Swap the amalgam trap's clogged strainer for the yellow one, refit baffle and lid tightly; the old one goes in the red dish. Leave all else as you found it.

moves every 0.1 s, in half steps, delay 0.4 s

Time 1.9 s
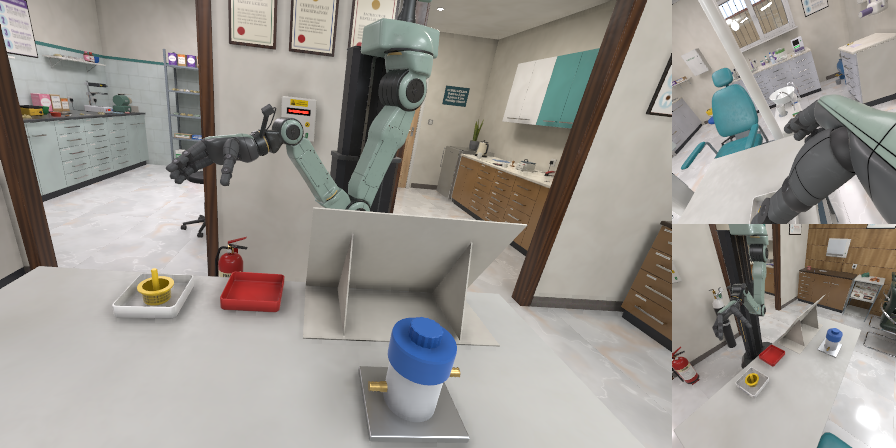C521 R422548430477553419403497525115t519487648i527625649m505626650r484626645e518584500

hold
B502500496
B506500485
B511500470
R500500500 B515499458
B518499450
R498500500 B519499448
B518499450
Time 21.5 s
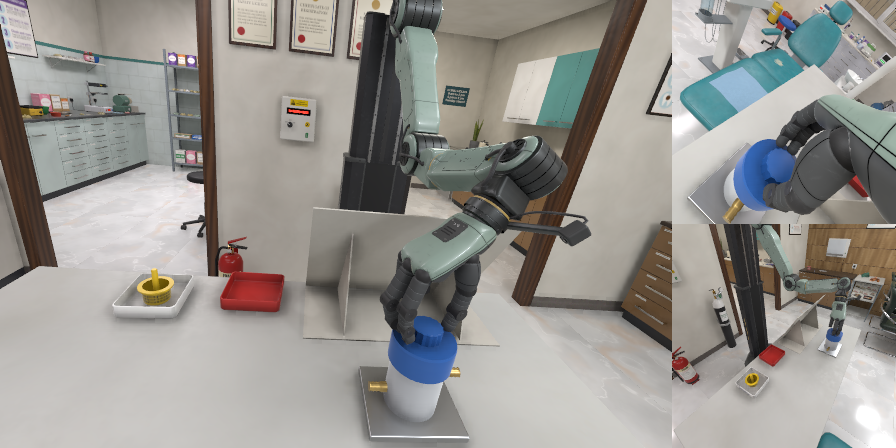C521 R539574346501600499402501478054t519520649i531593650m508592650r486548580e553524442

R500500502t500501500i500497500m500498500
Rt500505500i500494500m500495500
Ri500494500m500495500
R500502500500498500500t500504500i500494500m500495500
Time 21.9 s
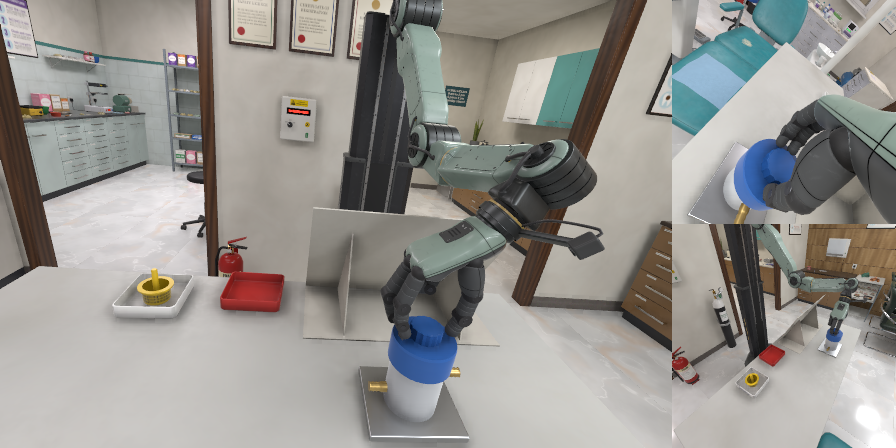C521 R539574346500600500400500498054t519520649i531593650m508592650r486548580e555519436

Rt500504500i500494500m500495500
R500500500500496500500i500498500m500499500
R502500500500494500500t501509498i499494498m500496498r500500499
R502502500500494500500t502521495i498488497m500490497r500500496
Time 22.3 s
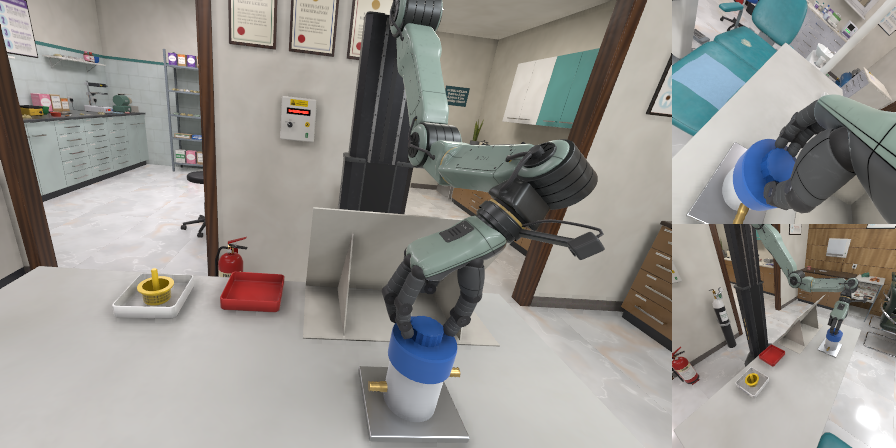C521 R539574346500600500400500498045t519523649i531587650m508588650r486548580e555519436

R500500500500490500500t502532490i498482495m499484494
R500500500500466500500t502531491m499485495r500500496
R500500500500440500500t502531491i498482495m499484495r500500497
R500498500500428500500t503531491m500484495r500500497
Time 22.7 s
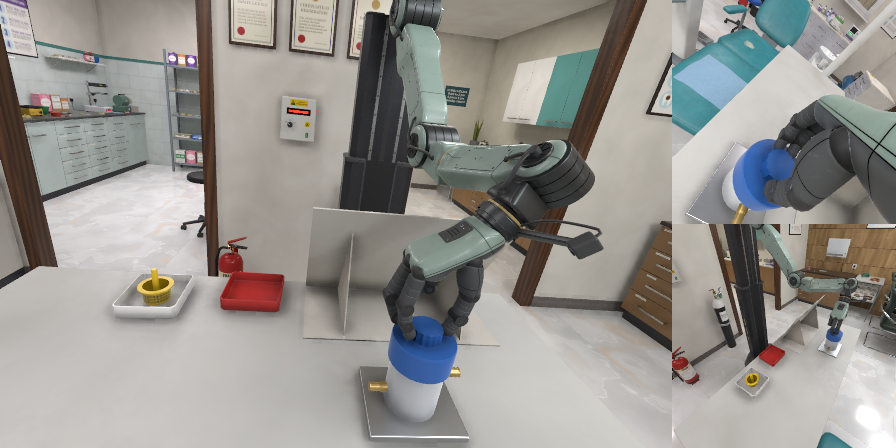C521 R539574346500600500400500495041t520525649i531585650m508586650r486548580e555520436

R500500500500426500500r500501497
R500500500498426500500r500501497
R500500500498428498500
R500500500500432498500r500501497
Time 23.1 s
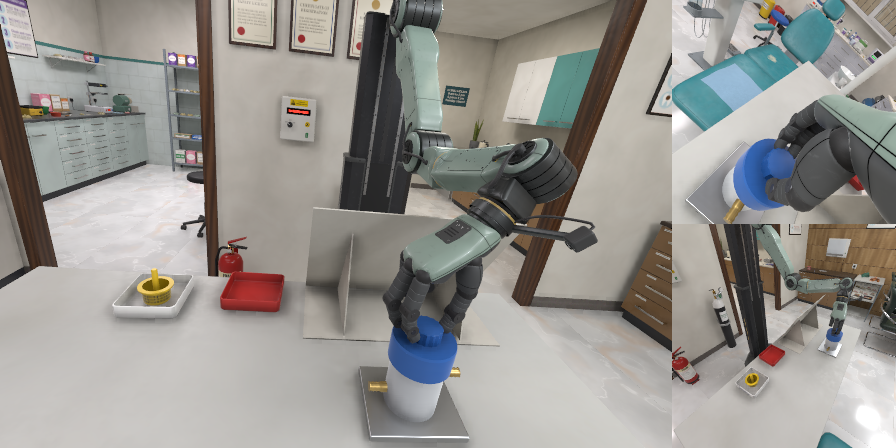C521 R539574346500600501405500469038t519527648i531584650m507585649r486548575e553525443

R500500500500434500500
R500500500498436500500
R500500500498438498500r500501498
R500500500500438498500
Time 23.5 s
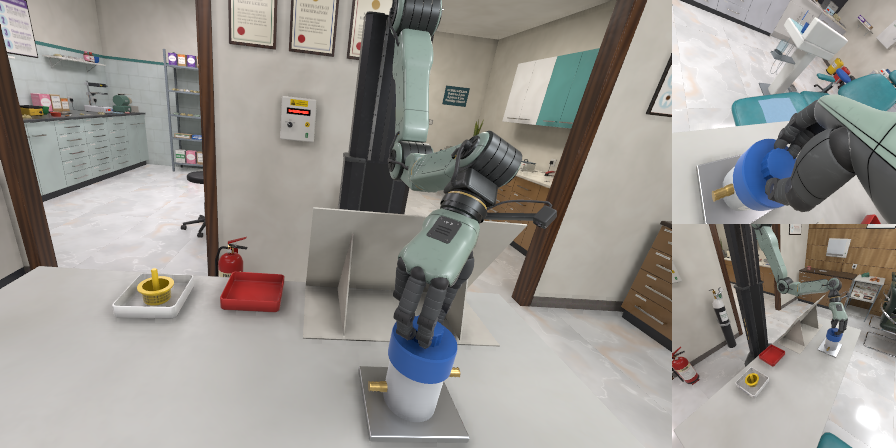C521 R539574346500600501436500423038t519527648i532584650m508585649r486549571e548533456

R500500500500438498500
R500498500500438500500
R500498500500438500500
R500498500500438498500
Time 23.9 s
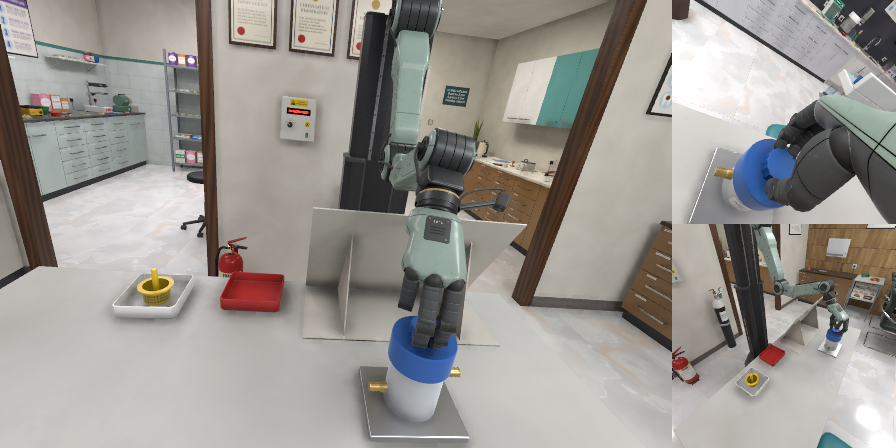C521 R539574346499600500481500402038t519527648i532584650m508585649r486550568e543535460

R500498500500436498500
R500496500500432500500
R500496500500428500500
R500496500500426500500
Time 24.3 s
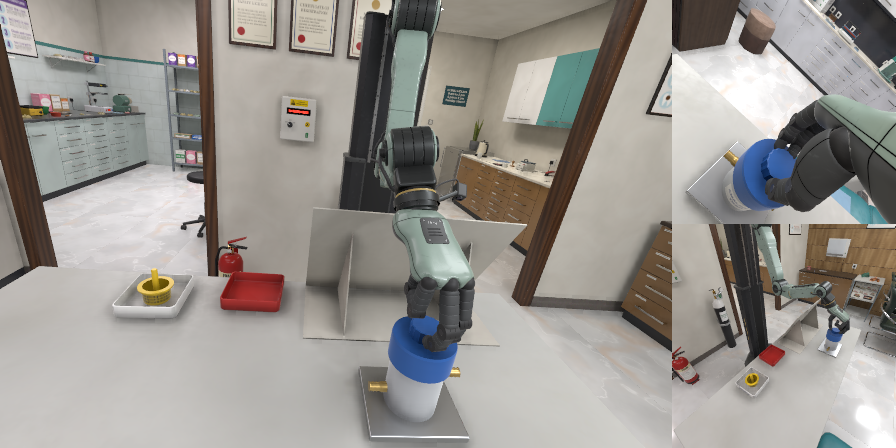C521 R539574346499600500529500404038t519527648i532583650m508585649r486551567e538533457

R500496500500424500500
R500494500502426500500
R500494500502432500500
R500494500500442500500
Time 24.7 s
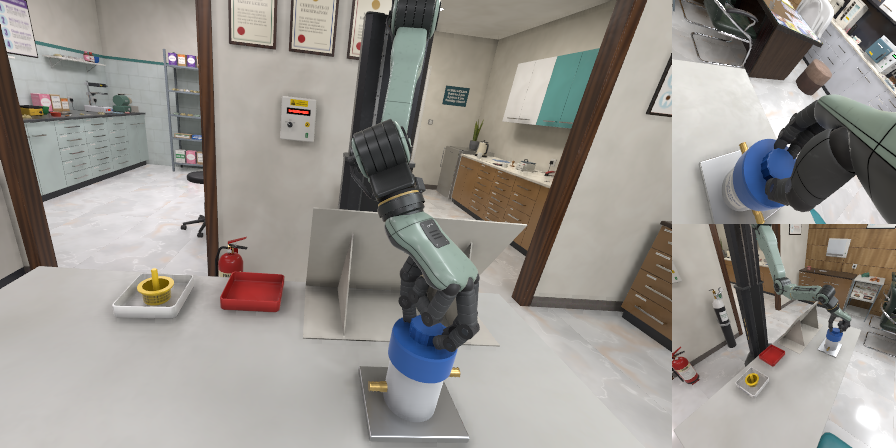C521 R539573346499600500573500432038t519527648i532583650m508585649r486551567e532527446

R500492502500466500500
hold
hold
R500494502500502500500t501523494i498488497m500489496
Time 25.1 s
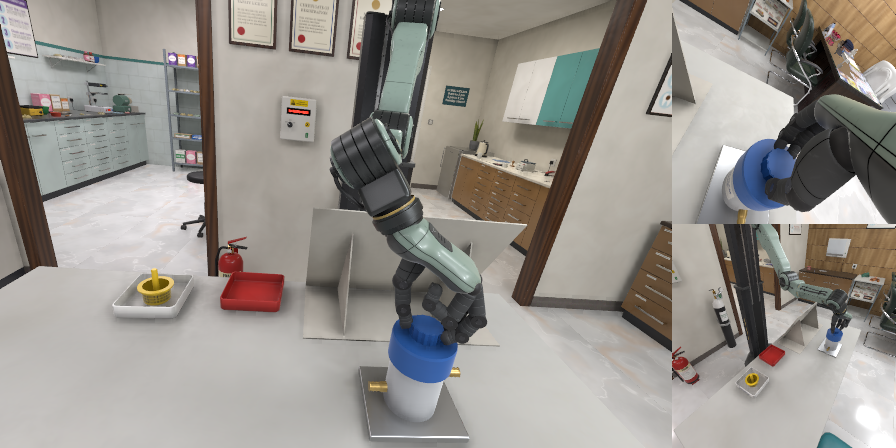C521 R539573346500600500598500481038t520527648i532583650m508585649r486551567e527514430

R500496500t500507499i499496499m500497499
R500496500500504500500t500499500i500501500m500501500
R500498500500506500500
R500500500500508500500i500501500
